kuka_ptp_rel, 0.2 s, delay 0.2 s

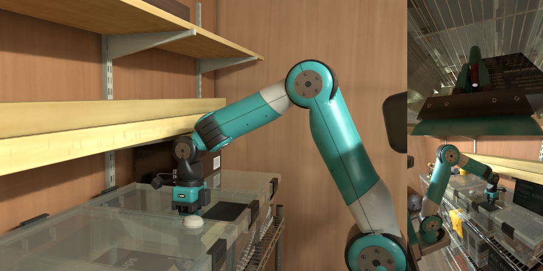R joints 4 16 109 0 55 -3, 637 -124 99, 0 0 -100, -1 -100 0, 17. Torso joints 927. Camera 295 678 413, 35 -93 -11, -93 -36 0

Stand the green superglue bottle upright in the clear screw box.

PTP_REL {A1 0.00, A2 -0.02, A3 0.02, A4 0.04, A5 -0.06, A6 -0.04}
GRIP(49.7)
